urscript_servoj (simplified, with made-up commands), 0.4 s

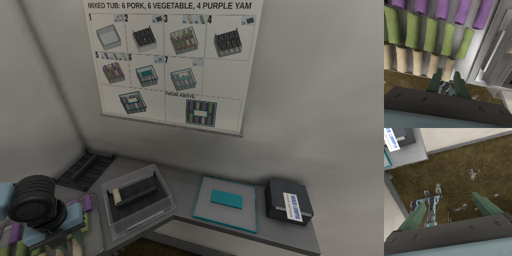R joints 9 113 9 134 105 -72 46, 328 -362 1023, 0 0 -100, 0 -100 0, 110. L joints 74 87 -81 131 71 -71 90, 301 395 848, -1 0 -100, 70 -72 -1, 29. Torso joints 455. Base. Head 14 35. Camera 170 21 1387, 80 20 -57, 24 -97 0
right: servoj([0.1527, 1.9801, 0.1645, 2.3454, 1.8245, -1.2512, 0.8111])
right: rq_move(0)
left: servoj([1.2915, 1.5248, -1.4135, 2.2781, 1.2306, -1.2348, 1.5775])
left: rq_move(188)
set_torso([0.455])
set_base([0.000, 0.000, 0.0000])
set_head([0.2422, 0.6101])

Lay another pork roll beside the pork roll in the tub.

right: servoj([0.1533, 1.9796, 0.1637, 2.3455, 1.8242, -1.2514, 0.8109])
left: servoj([1.2547, 1.4952, -1.4358, 2.2464, 1.1835, -1.1955, 1.5905])
set_base([0.000, 0.000, -0.0002])
